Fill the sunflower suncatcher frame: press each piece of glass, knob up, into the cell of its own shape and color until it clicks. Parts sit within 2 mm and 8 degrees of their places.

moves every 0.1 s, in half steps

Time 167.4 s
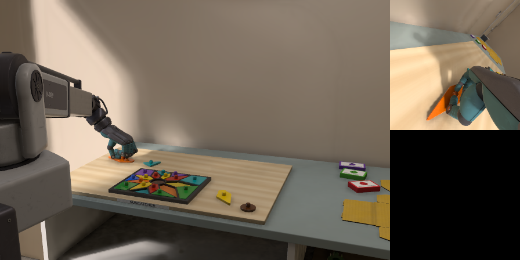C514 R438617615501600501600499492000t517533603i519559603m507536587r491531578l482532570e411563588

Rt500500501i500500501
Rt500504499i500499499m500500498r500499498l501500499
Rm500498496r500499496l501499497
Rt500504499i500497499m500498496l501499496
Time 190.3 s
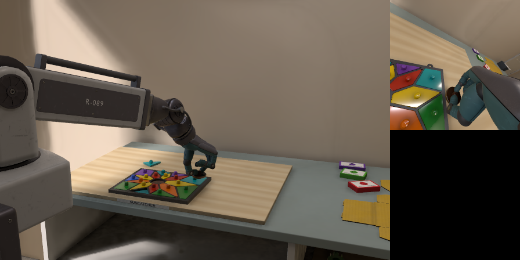C514 R504605545501600500586499551000t518534604i519557603m507534577r492530570l483530562e471550505

R399506550500568500500t500502499r500500497
R402506541500568500500
R411506534500562500500
R423508529500554502500
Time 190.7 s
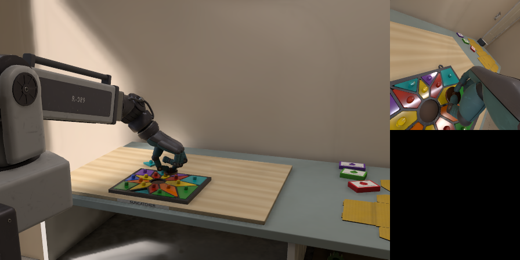C514 R483607553502600501600498507000t518535604i519557604m507534576r492530569l483531561e449551522

R442508525500542502500
R462508522500532502500
R480510514498520502500
R491514507498510502500
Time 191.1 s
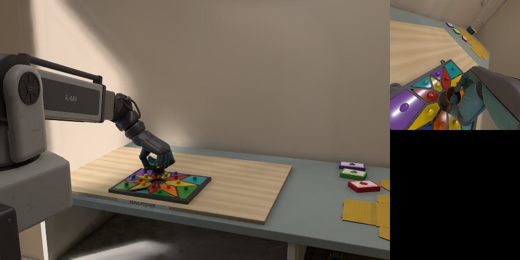C514 R475609557502600501599499486000t518535604i519557604m507534576r492530569l483531561e440553533

R498514502i500497499
R502514502t500501499m500500501r499500499l500500501
R504512502500500502500r499500500l500500502
R504508500m500500502
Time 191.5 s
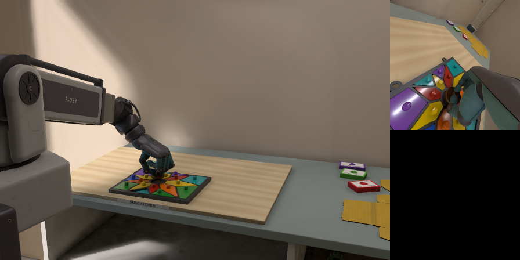C514 R475611558501600501599500486000t518535604i519558604m507533577r492530569l483531562e441555534

R502504500i501497498
hold
hold
hold
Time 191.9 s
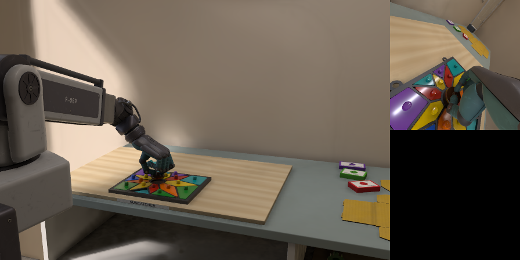C514 R474612558500600501599500486000t518535604i519558604m507533578r492530570l482531562e441556534

hold
hold
R504500500
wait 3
R500504498
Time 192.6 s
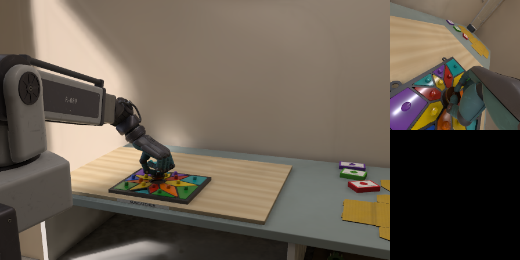C514 R475612558500600501599500486000t518535604i519558604m507533578r492530570l482531562e441556534

R500510498
R502514500
R502514500
R502512500
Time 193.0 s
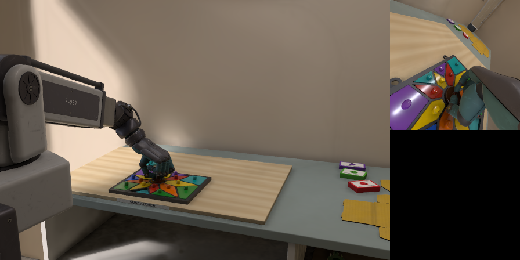C514 R474615557500600501599500486000t518535604i519558604m507533578r492530570l482531562e441558534

R502510502
R502512502
R502516500
R502518500
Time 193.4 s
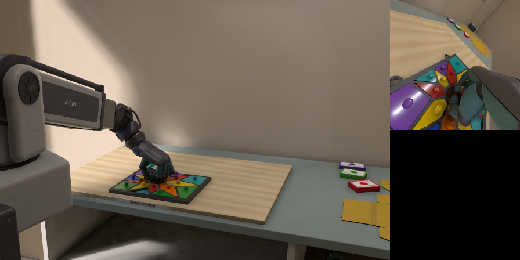C514 R475616557501600501599500486000t518535604i520558603m507533578r492530570l482531562e441560534

R502524500
R502522500
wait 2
R504510500t500501500i500496500m500500499
R504498500r500500498l501500500
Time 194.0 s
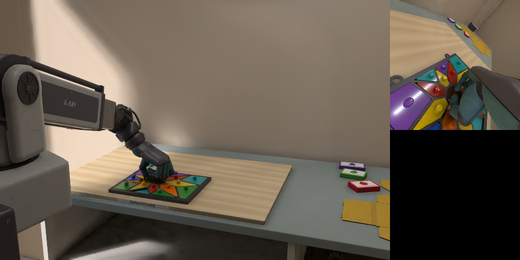C514 R474617558500600501599500486000t518535603i520558602m507534578r492530570l482531562e441560534

R502490500m500500498
R502486500t500502499r500500497
R502488498t500501499r500500498
Rt500501499m500500501r500500499l501500501
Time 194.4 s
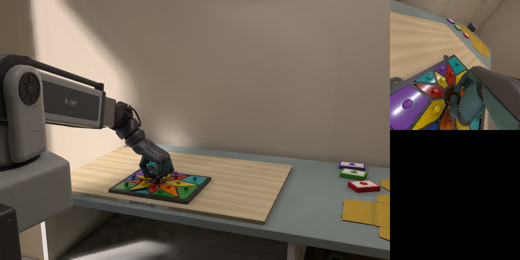C514 R474615557500600501599500486000t518535604i519556603m507533576r492530569l483531561e441558534

Rt500502498l501500502
Rt499503498m500500502r499500500
R502498502t500502499m500500501r499500500
R502488502t500501500i500499500m500500499r500500499l500501500
R502476504t500498500i500501500m500500499l500500499
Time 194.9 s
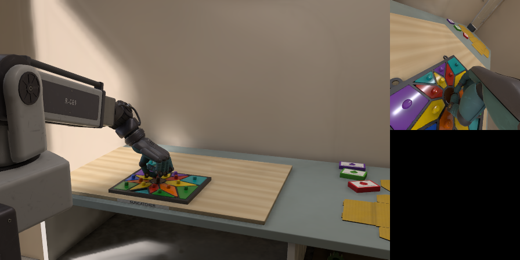C514 R474613557501600501599500486000t518537603i520554602m507533577r492530570l483531562e441557534

R498472518500494500500t500495502i499506502m500501503r500500503l500500502
R494474539500488500500t500492501i499509502m499500506r500500505l500500503
R487478566500480500500t500491501i498511502m499501506
R482484591500472500500m499501505r500502505l500502506
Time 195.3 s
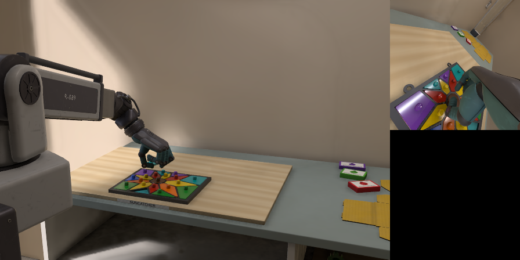C514 R473608563501600501600499492002t518531605i519562604m507534581r492530573l482531564e439552539

R478490609500468500500t500498500m500501503l500502506
R477498617500464500500t500501499m500501503l500501505
R479504613500466500500m500501502
R481506601502468502500m500501502
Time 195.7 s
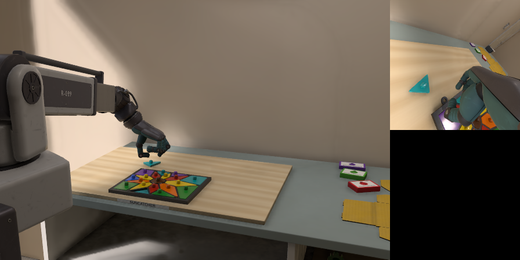C514 R468606589501600499598499519009t518527604i518567605m506535586r492532578l482532570e437552556

R483508578502474502500m500501501
R488510556502482500500
R496516533502490500500
R500520516
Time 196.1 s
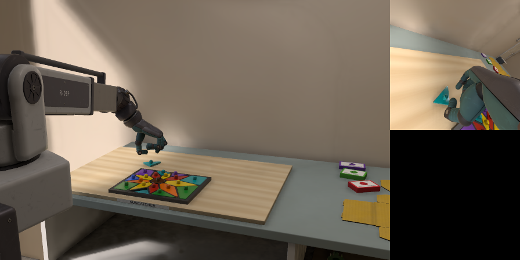C514 R465609602501600500595499532009t518528604i518568605m506536587r492532578l482532570e436555565

R501518506500498502500
R502514502
R502512500
R502508500
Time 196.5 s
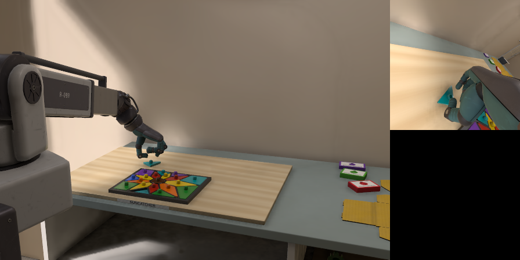C514 R465612603500600500594500533009t518528604i518568605m506536587r492532578l482532570e436557566

R502504500
hold
hold
hold
R502510498502500500500t500503500i501497500
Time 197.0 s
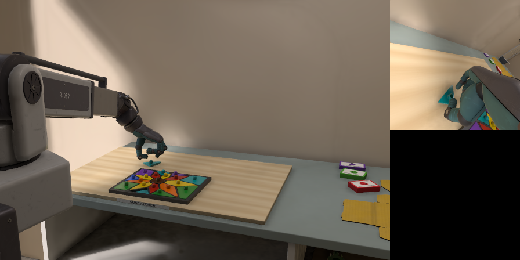C514 R464613603500600500594500533009t518528604i518568605m506536587r492532578l482532570e436558566

R502518498t500505500i501495499
R502522500
R502520500i500495499
R502512500t500502500i500496499
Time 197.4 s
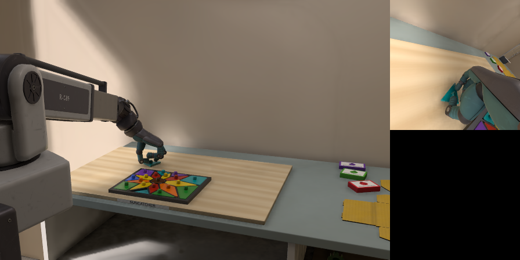C514 R464617603501600501594499533002t518532604i518562604m506536587r492532578l482532570e436561565

R502504500i501496499
Ri501496500
Rt500497500i501496500
Rt500499500i499500500
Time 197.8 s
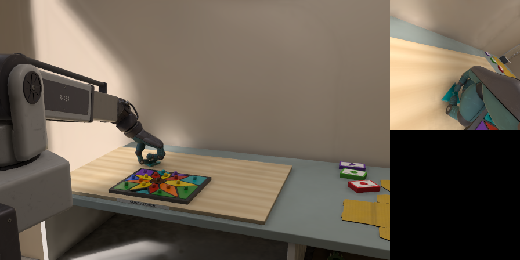C514 R465617603501600501594499533000t518532604i520557604m506536587r492532578l482532570e436562565

Rt500503499i500499499m500500498r500499498l500500499
Ri500499499m500498496r500499496l501499497
Rt500504499i500498499m500498496l501499496
R502498500i500497499m500498496r500499496l501499496
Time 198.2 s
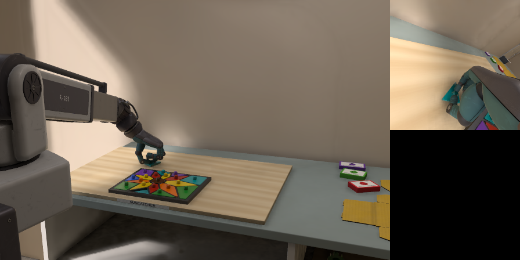C514 R464617603501600501594499533000t518535603i519558603m506535583r492531575l482531567e436562565

R502496500m500498496r500499496l501499496
R502492500m500499496r500499496l501500497
R502486500m500499496r500499496l501500497
R502486500
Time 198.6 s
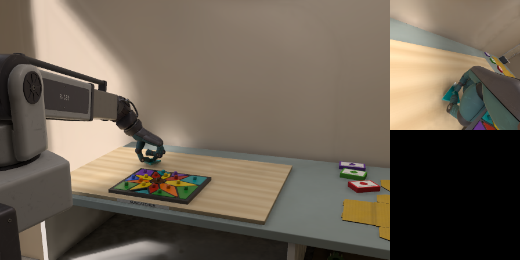C514 R464615603501600501594499533000t518535604i519558604m507533578r492529570l483531562e436560565

R502488500m500500497r500500497
hold
hold
hold
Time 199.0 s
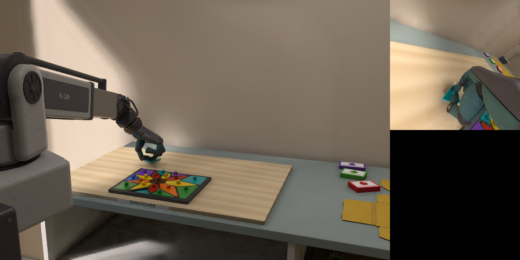C514 R464614603501600501594499533000t518535604i519558604m507533576r492530569l483531561e436559565

R502488498500496500500
R503478494500492500500
R502472486500482500500
R503474475500470500500
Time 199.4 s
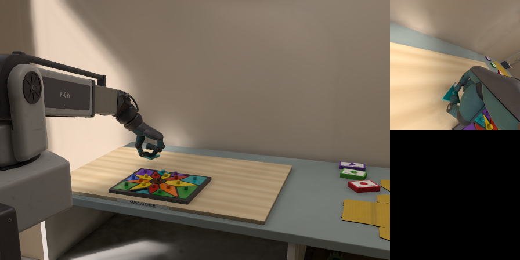C514 R464610602501600501592499540000t518535604i519558604m507533576r492530569l483531561e436556562

R502476464500458500500
R501480456500446500500
R502486449500440500500
R504490445500436502500
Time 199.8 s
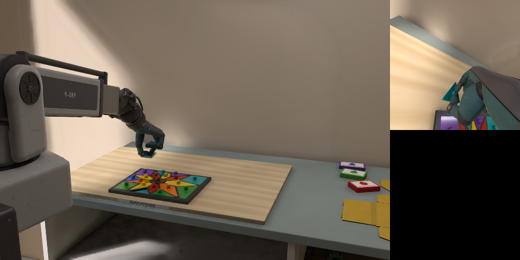C514 R464606591501600501566499575000t518535604i519558604m507533576r492530569l483531561e442552546

R504492445500434502500
R504494445500434500500
R502496447500434500500
R502496447500434502500
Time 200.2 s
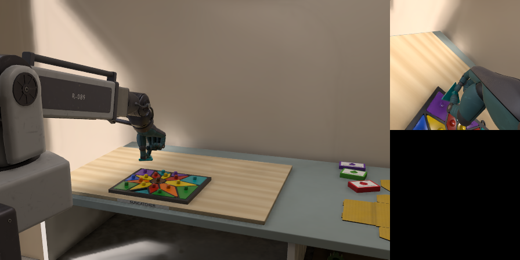C514 R465604579502600501523499597000t518535604i519558604m507533576r492530569l483531561e451550529

R502498447500434502500
R502500445500434502500
R502500447498434502500
R502500447498432502500
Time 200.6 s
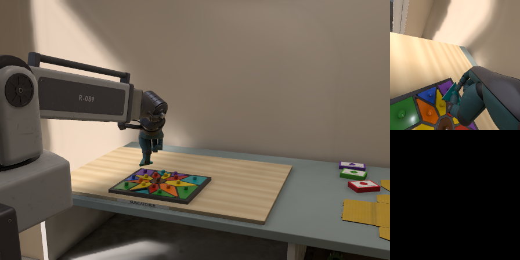C514 R465604568501600501475499597000t518535604i519558604m507533576r492530569l483531561e462550520

R502502447498432502500
R502504447498434500500
R502504447498434500500
R502506445498432502500
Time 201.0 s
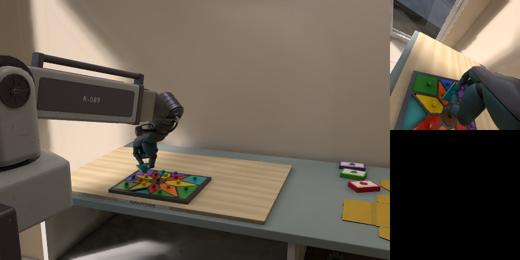C514 R465605556502600502432499573000t518535604i519558604m507533576r492530569l483531561e471550516

R502506445496432502500
R504508447496434500500
R502508451496440500500
R501506456496446502500
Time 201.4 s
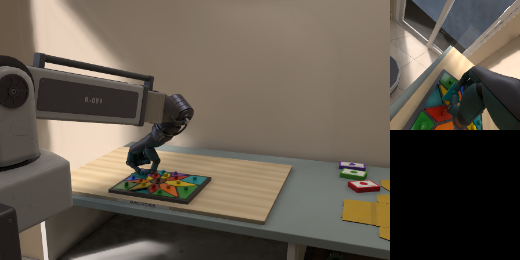C514 R465606546501600502408500540000t518535604i519558604m507533576r492530569l483531561e477551517

R502504466496456500500
R503506475496468500500
R502510486496480500500
R503516492498490500500
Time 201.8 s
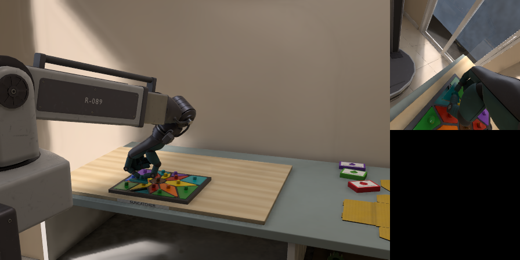C514 R465608540501600501401500515000t518535604i519558604m507533576r492530569l483531561e479552519

R502518498
R502516500
R500510502
R502506500
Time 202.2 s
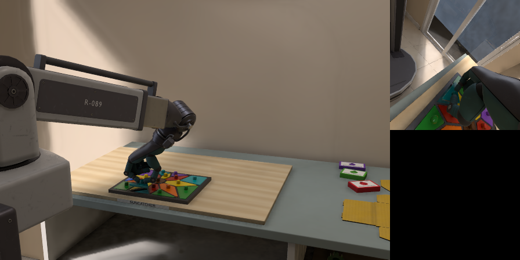C514 R465611540501600501401500515000t518535604i519558604m507533576r492530569l483531561e479555519

R502504500
hold
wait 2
R502506502
R502512502498498500500
